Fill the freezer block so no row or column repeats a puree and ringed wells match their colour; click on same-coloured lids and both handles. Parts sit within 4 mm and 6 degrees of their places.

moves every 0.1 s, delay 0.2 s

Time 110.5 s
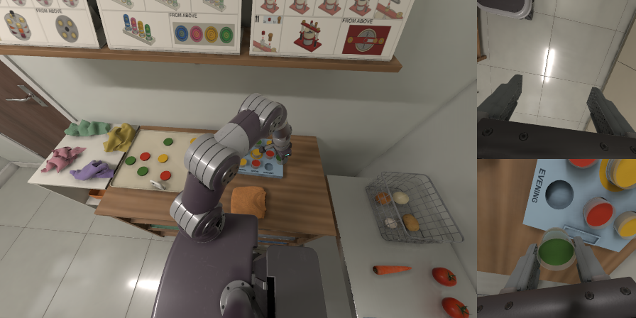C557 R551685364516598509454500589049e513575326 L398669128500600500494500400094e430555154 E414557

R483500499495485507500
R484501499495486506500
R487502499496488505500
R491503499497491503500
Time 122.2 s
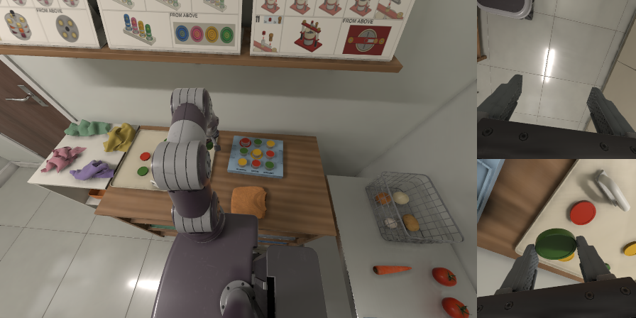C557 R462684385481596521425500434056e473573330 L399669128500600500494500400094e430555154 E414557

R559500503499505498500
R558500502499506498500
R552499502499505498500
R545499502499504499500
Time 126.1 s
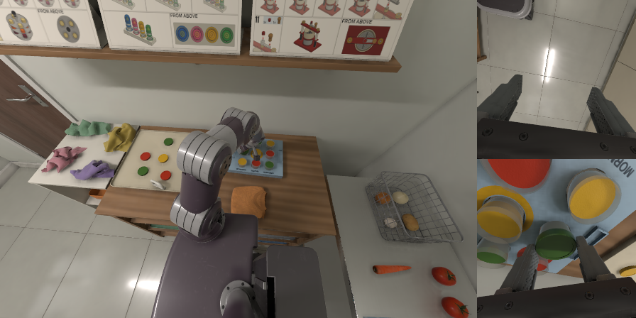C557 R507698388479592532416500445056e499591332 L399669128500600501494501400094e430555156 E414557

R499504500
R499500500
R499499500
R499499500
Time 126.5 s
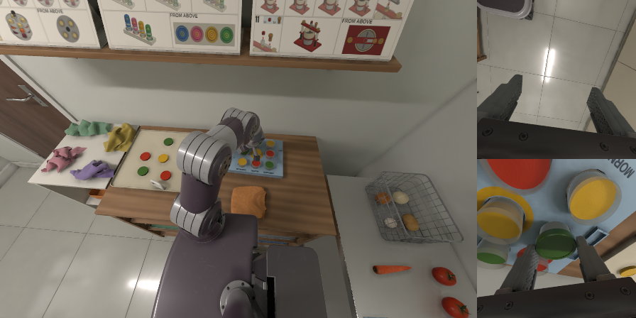C557 R507698387479593532416500446056e499590331 L399669128500600500494500400094e430555155 E414557

hold
hold
R500499500500500500510
R500499500500500500506
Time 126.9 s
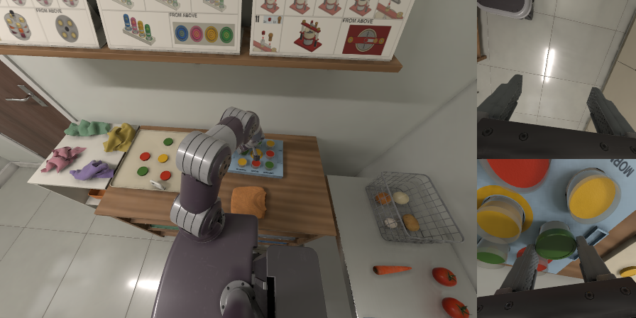C557 R506698387479593532416500446056e499590331 L399669128500600500494500400094e430555155 E414557

hold
hold
R497493500
R491482501
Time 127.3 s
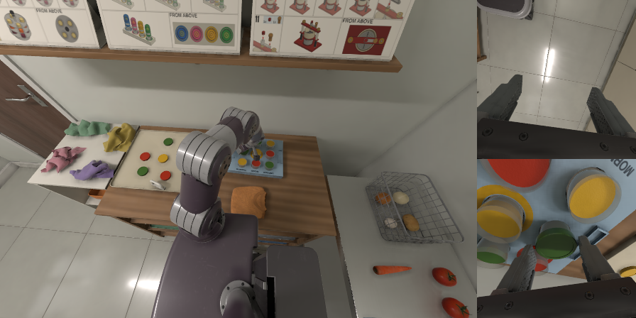C557 R506698387479593531416500446062e499590331 L399669128500600500494500400094e430555154 E414557

R478479502499499500500
R461485504498497499500
R449493506498497499509
R445498506498497499500
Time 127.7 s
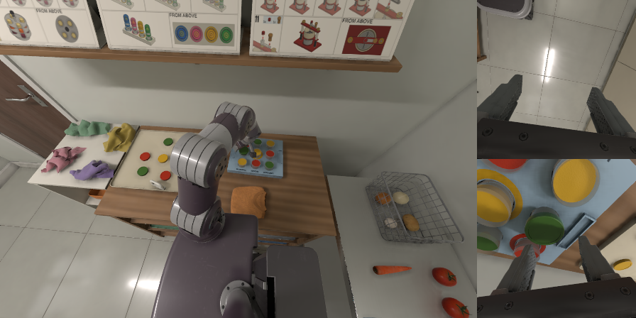C557 R497691389480593530417500444062e493584331 L398669128500600500494500400094e430555155 E414557

R444499505499497499500
R444500504499496499500
R445500503498497500500
R445500502498497500500
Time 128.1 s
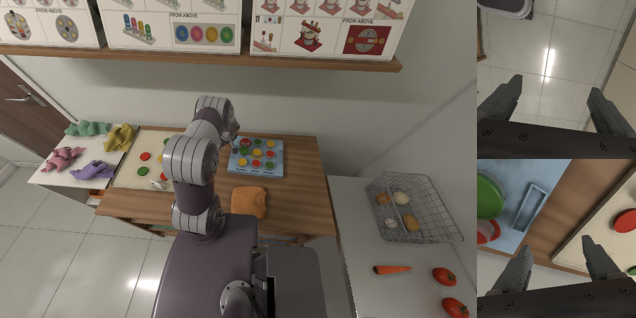C557 R474691391481594527420501441071e480581334 L399669128500600500494500400094e430555154 E414557

R444499501498497500500
R444499501499497500500
R444499500499497500500
R445499499499497499500
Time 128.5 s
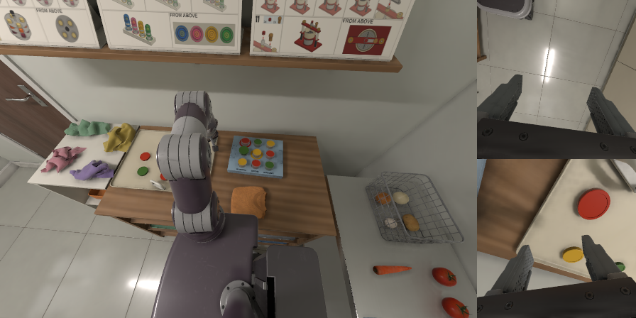C557 R451691391481595524422500437071e466580337 L399669128500600500494500400094e430555154 E414557

R445499498498496499500
R445500498
R445500497499497500500
R445499496499497500500
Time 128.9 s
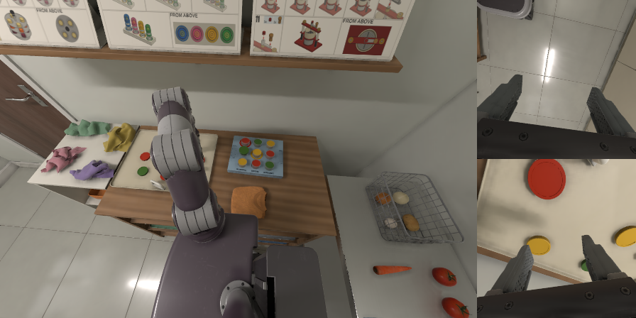C557 R431691391482596521425500434071e455580339 L399669128501600500494500400094e430555154 E414557

R445498495498497499500
R445499494498497499500
R445499493499497500500
R445499492499497500500
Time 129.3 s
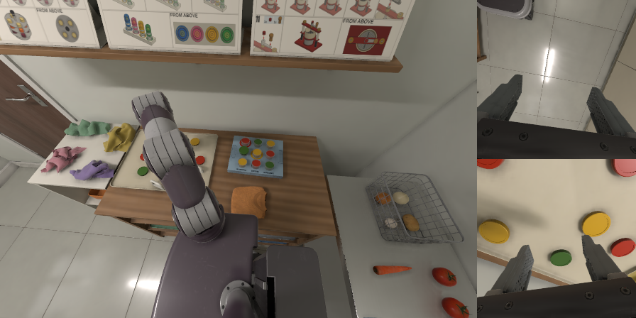C557 R408691389484597518427500431071e441583338 L399669128501600500494500400094e431555154 E414557

R446499492499497499500
R447499491499497499500
R451500490499497500500
R457502491499497500500
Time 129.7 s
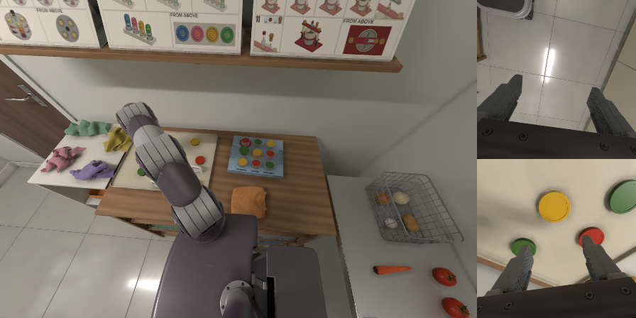C557 R382691386485598515431501428071e425593335 L399669128501600500494500400094e431555154 E414557

R467505493
R480508495
R491508498500499501500
hold
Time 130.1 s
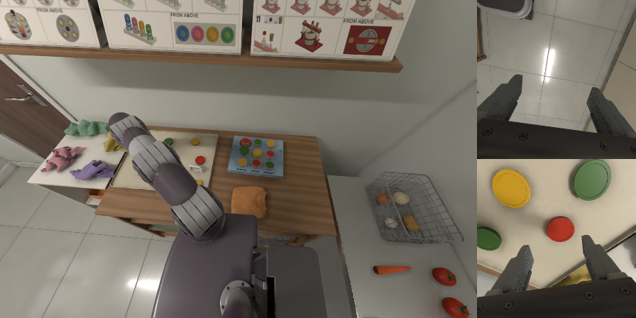C557 R367694383486598514432501426071e418603332 L399669128501600500494500400094e431555154 E414557

R500500500
hold
R501499499500500500500
hold
hold
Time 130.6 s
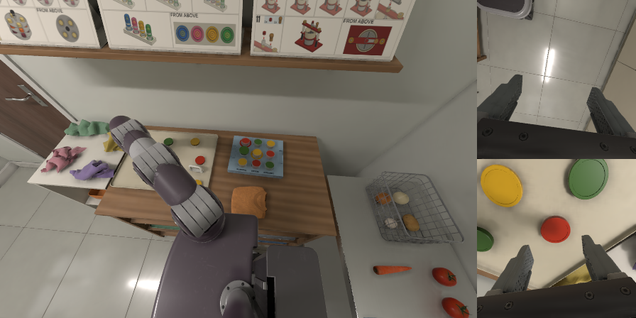C557 R366695383485598513433500426071e418604333 L399669128501600500494500400094e431555154 E414557

hold
hold
hold
R502498500
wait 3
R498515502
R495530504
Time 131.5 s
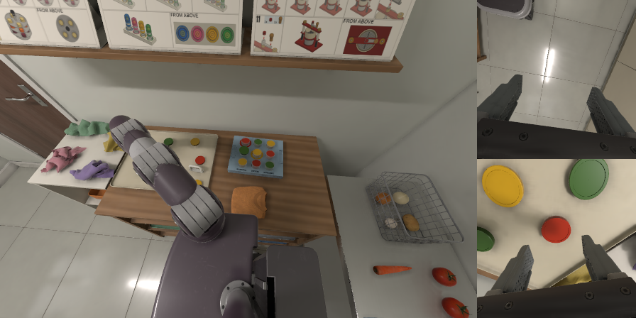C557 R367695383485598513433500426071e418604333 L399669128501600500494500400094e431555154 E414557

R495536505
R495532505
R498521503
R500509501
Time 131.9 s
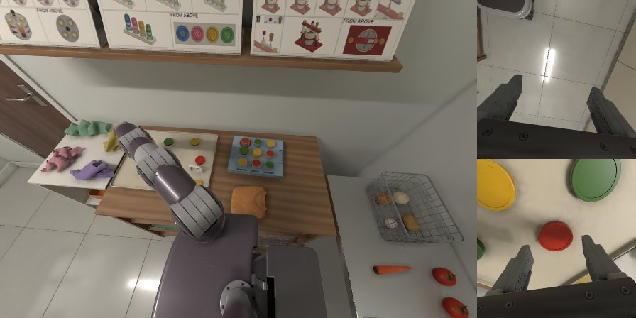C557 R365707384486598513433500426071e417622333 L399669128501600500494500400094e431555154 E414557

R500502500
hold
R501500499
R501499499500500500473
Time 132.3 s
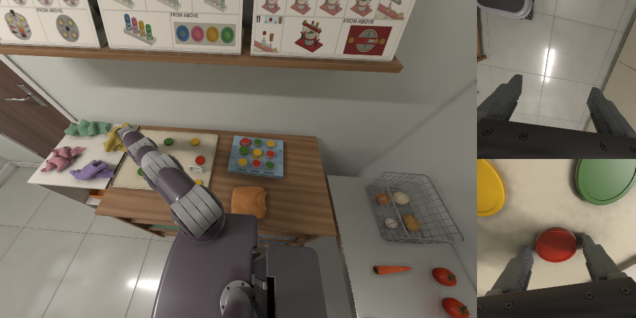C557 R364711385486598513433500426071e417627333 L399669128500600500494500400094e431555154 E414557

R501498499
hold
hold
hold
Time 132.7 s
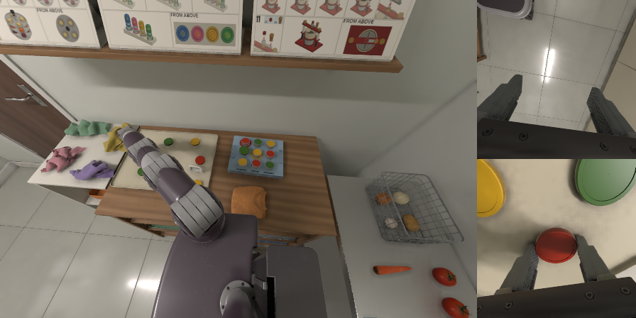C557 R364711385486598513433500426056e417627333 L399669128501600500494500400094e431555154 E414557

hold
R501484500
R503469500
R513457501500502500500
R525454502500505500500
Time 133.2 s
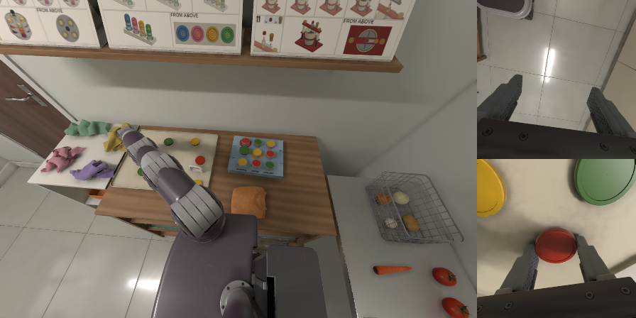C557 R364707385485598514433500426056e417619333 L399669128501600500494500400094e431555154 E414557

R537459503500508501500
R546469505500509500500
R552478506500510500500
R555485507501511500500
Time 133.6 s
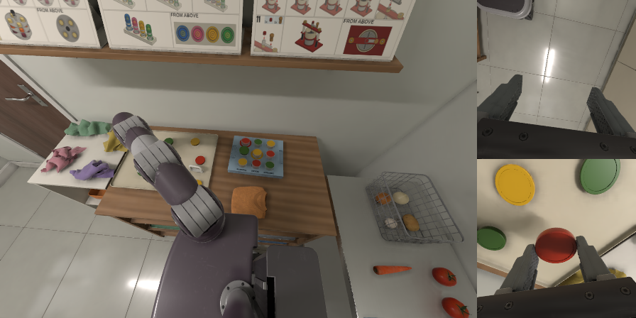C557 R375690387485598516427500432056e424594334 L399669128501600500494500400094e431555155 E414557

R557491507501512500500
R557494507501512500500e526476506 Le500501500
R557497507501512500500
R557499507501511500500
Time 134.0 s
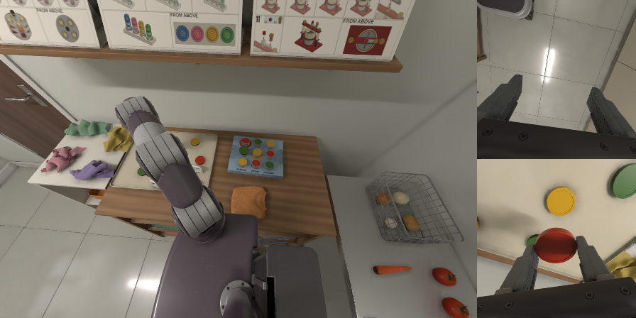C557 R398685390486597520417500444056e436581336 L399669128501600500494500400094e431555154 E414557

R558500507501512500500
R558499508501512500500
R558499508501512500500
R558499507501512500500
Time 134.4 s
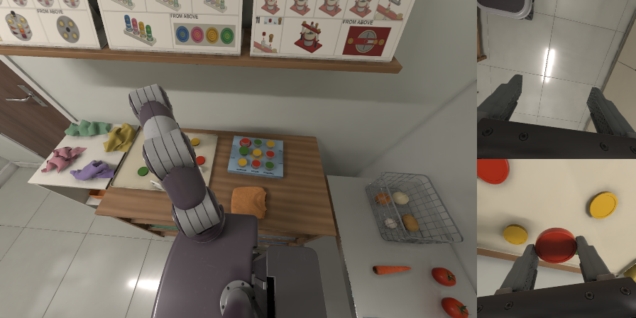C557 R418685392488597523410499457056e444577337 L399669128501600500494500400094e431556154 E414557

R559499507502512500500
R558499507502512499500
R558499507501511499500
R558499507501511500500
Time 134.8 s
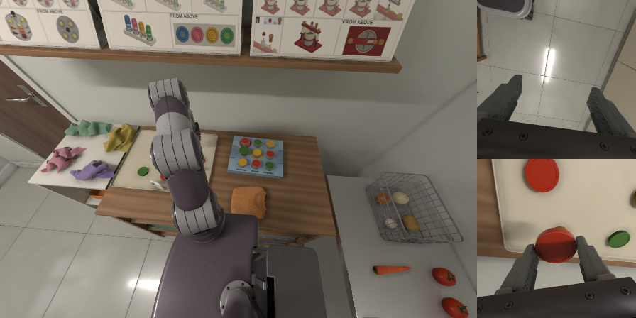C557 R442685395492596526404499473056e457574339 L399669128501600500494500400094e431556154 E414557

R558500507502512500500
R559500507502512499500
R559499506502512499500
R559499506502512499500
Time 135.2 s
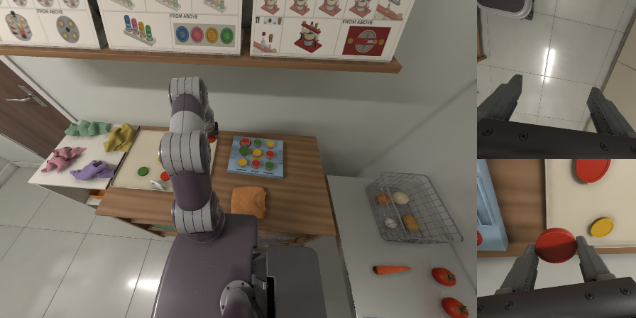C557 R468685399497595530400499491056e473574341 L399669128500600500494500400094e430556154 E414557

R559500506502512499500
R557500506501512499500
R552499506501511499500
R544499505501509499500
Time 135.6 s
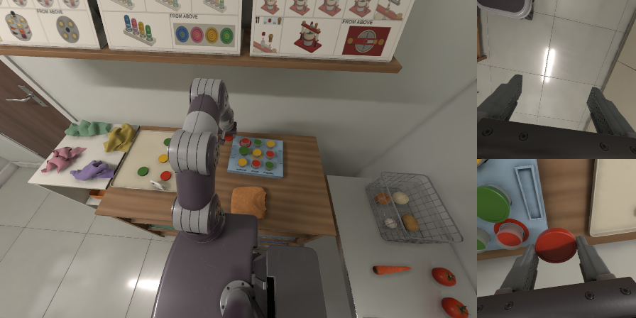C557 R492685402502595532400500508056e485575341 L399669128500600500494500400094e430556154 E414557

R533499503501507499500
R522499501501504499500
R511499501501502499500
hold
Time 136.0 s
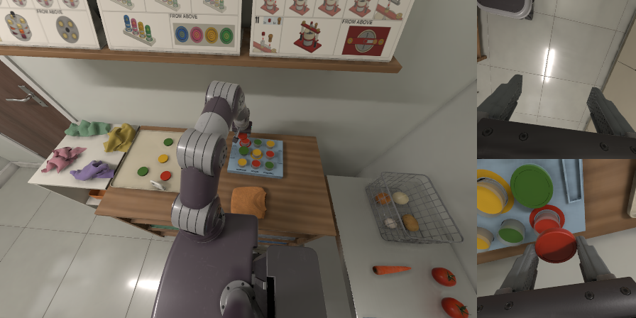C557 R508685403506594532402500520056e491577341 L399669128500600500494500400094e430556154 E414557

hold
R500499499
R500502499
R500515501
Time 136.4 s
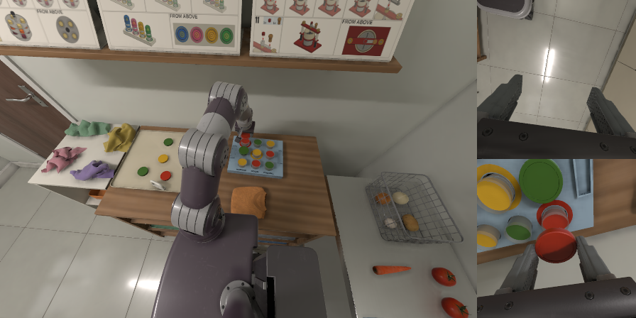C557 R510685404507594533402500521056e492578341 L399669128500600500494500400094e430556154 E414557

R501527502
R501527502500500500500
R500520501
R499511500
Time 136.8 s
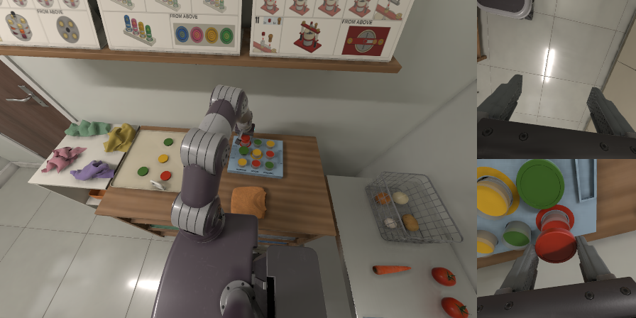C557 R510691404507594533402500521056e493583344 L399669128500600500494500400094e430556155 E414557

R500506500
R501502502
R501501504499500501500
R500503504492500502500
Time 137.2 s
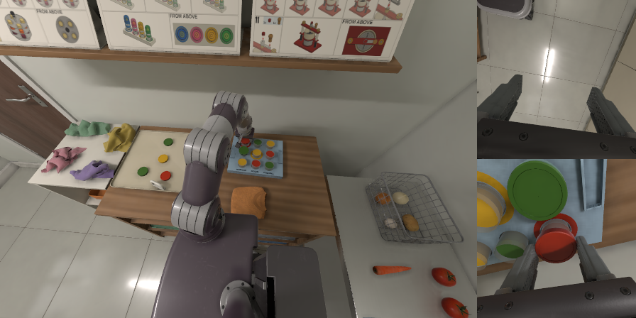C557 R510697405507594533402500521056e493588346 L399669128500600500494500400094e430556154 E414557

R500504501486500503500
R500503499489500502500
hold
hold
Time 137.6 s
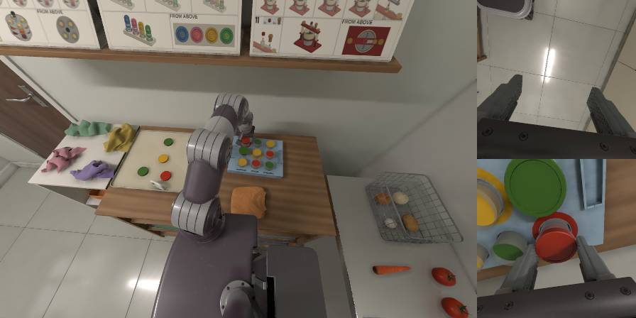C557 R510699406504598520402500521056e494592349 L399669128500600500494500400094e430556154 E414557

R500498499
hold
hold
hold
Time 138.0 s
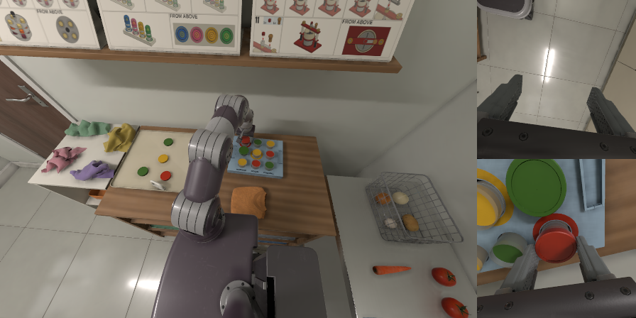C557 R510699406504598519402500521056e494593349 L399669128500600500494500400094e430556154 E414557

R499499499
hold
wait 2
R500504499
R499509498
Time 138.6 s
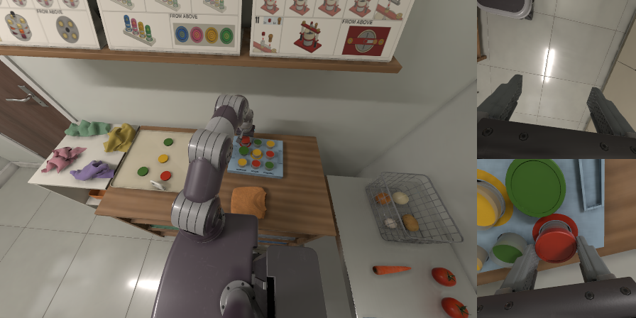C557 R510699406504598519402500521056e494593349 L399669128500600500494500400094e430556154 E414557

R499510497
R499512497
R499513497
R499511498
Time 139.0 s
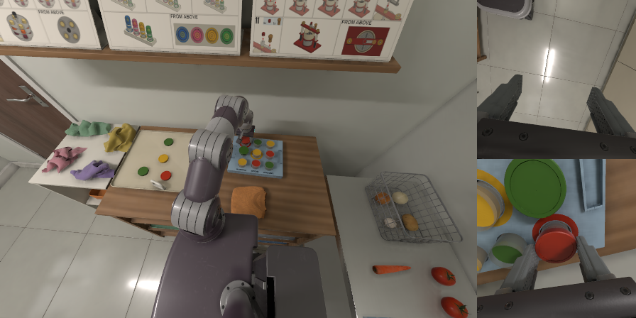C557 R510700407504598520402500521056e494594350 L399670128500600501494501400094e430556155 E414557

R499506498
R499501498
R499500498
hold
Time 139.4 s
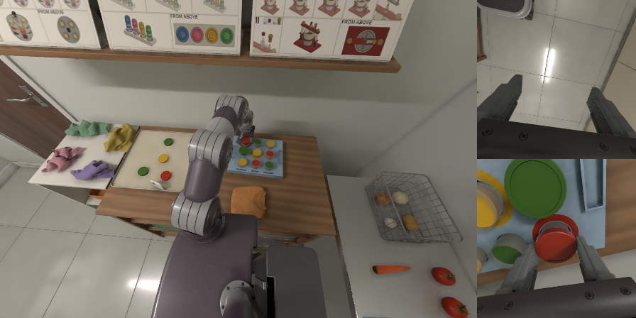C557 R510699406504598520402500521056e494593349 L399669128500600500494500400094e430556155 E414557

hold
R499499498500500500510
R500499499500500500506
R499497500
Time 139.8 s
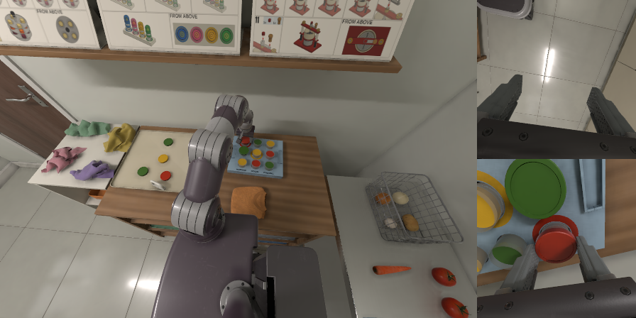C557 R510700406504598519402500521058e494593349 L399669128500600500494500400094e430556155 E414557

R495488499500499500500
R488478499500498500500
R471480500500495500500
R455488500501491500509
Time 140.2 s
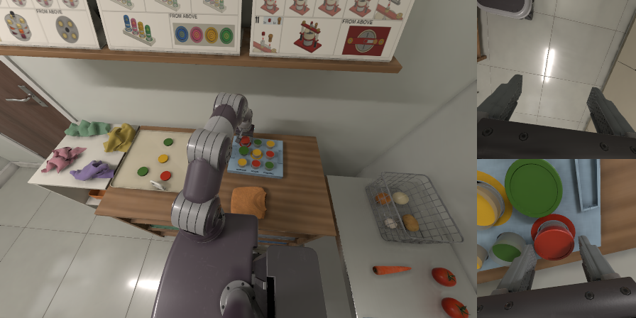C557 R508695406504598519402500519062e492589348 L398669128500600500494500400094e430556154 E414557

R447495501501489500500
R445498501501489500500
R445499501501490500500
R445499500501490501500
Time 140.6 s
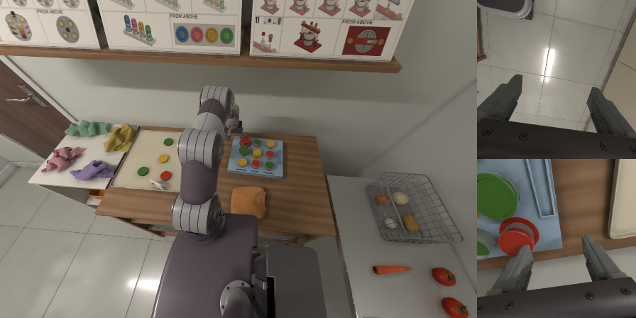C557 R490692406502598521400501507071e484585348 L399669128500600500494500400094e430556155 E414557

R445499500502489501500
R445499500502489501500
R445499501501489501500
R445500501501489501500
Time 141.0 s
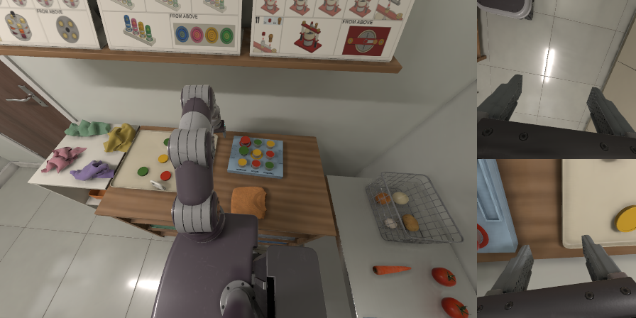C557 R464692407498597524400501490071e468583348 L399669128500600500494500400094e430556154 E414557

R445500500501489501500
R445499500502489501500
R445499500502489501500
R445498501502489501500
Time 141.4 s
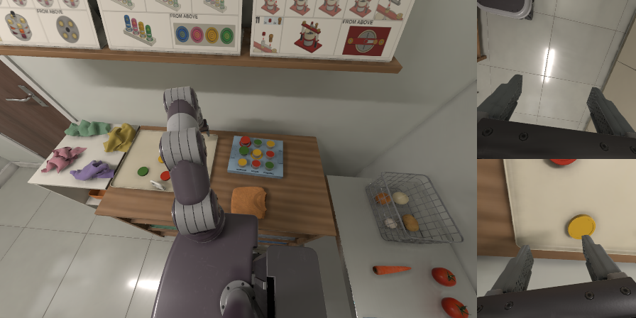C557 R441692407494597524403501475071e456586347 L399669128501600500494500400094e431556154 E414557

R445499500501489501500
R445499500501490502500
R445499501501490502500
R447499501502489502500
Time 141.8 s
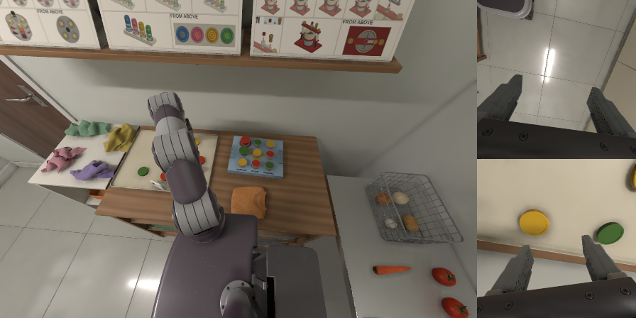C557 R418692408490596525408501460071e444590345 L399669128501600500494500400094e431556154 E414557

R453502500502490501500
R461504500501492501500
R474507500501495501500
R486508500501497502500
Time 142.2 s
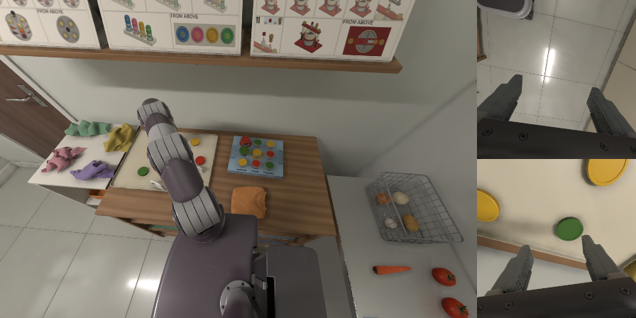C557 R398693408486596524415501448071e435599344 L399669128501600500494500400094e431556154 E414557

R495505500
R499502499
hold
hold
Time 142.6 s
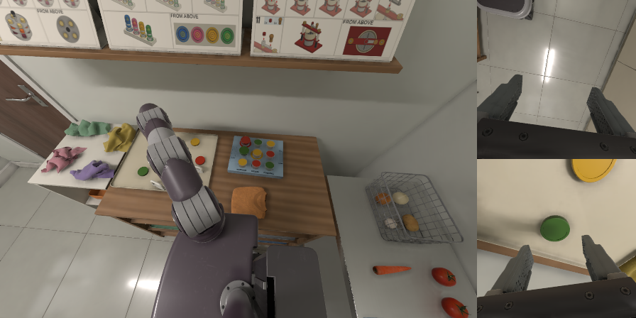C557 R394696408484596525416500446071e433602344 L399669128501600500494500400094e431556154 E414557

R499513503
R497528507
R496535509
R496532509
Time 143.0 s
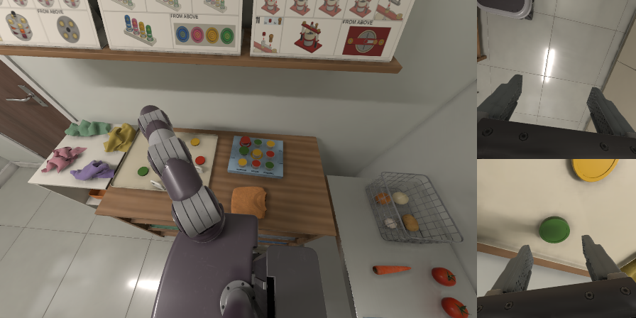C557 R393700409484596525416500446071e433605345 L399669128501600500494500400094e431556155 E414557

R498521505
R500509502
R500501500501500500500
hold
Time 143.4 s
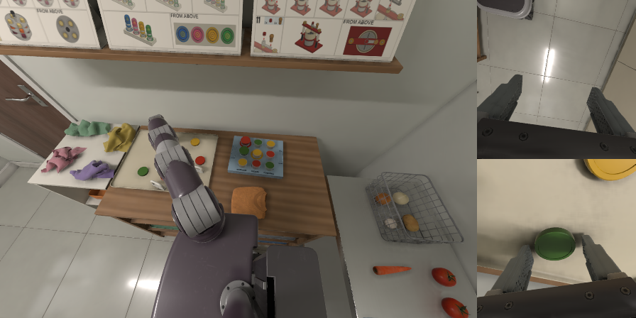C557 R391711412484596524416500446071e433624345 L399669128501600500494500400094e431556154 E414557

hold
R501499500500500500473
hold
R501498499
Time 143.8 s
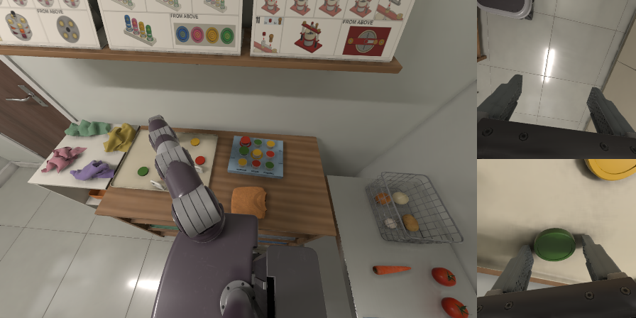C557 R391711412484596525416500446057e432625345 L399669128501600500494500400094e431556154 E414557

hold
hold
hold
hold
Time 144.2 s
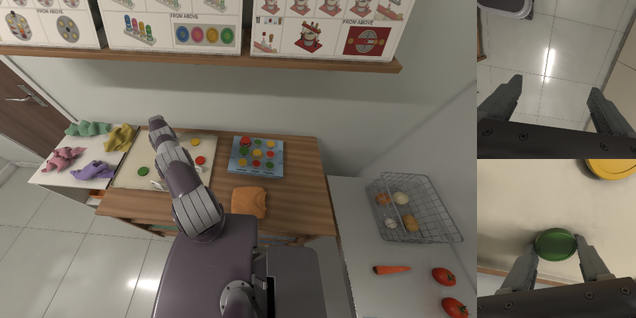C557 R391711412484596525416500446056e432624345 L399669128501600500494500400094e431556154 E414557

hold
R502498499
hold
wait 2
R501484499
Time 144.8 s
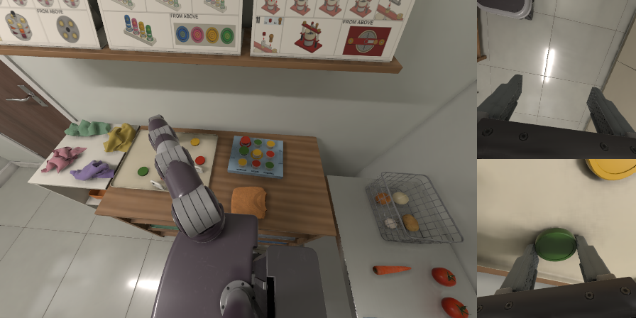C557 R392711412484596525416500446056e432624345 L399669128501600500494500400094e431556154 E414557

R503469499500501500500
R512457499500504500500
R525454497500507500500
R538459497500512501500
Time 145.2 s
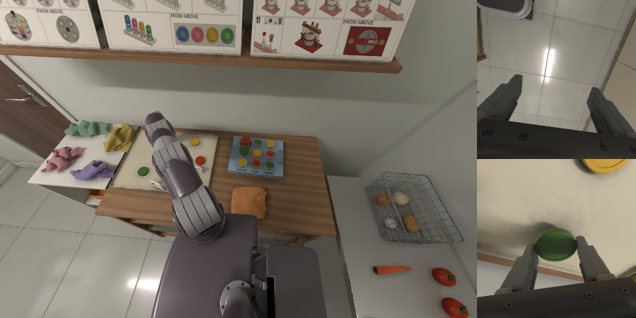C557 R394701412485595526415500448056e433611345 L399669128501600500494500400094e431556154 E414557

R547469496501516501500
R553478496501518500500
R556485496501518500500
R557491496501519500500
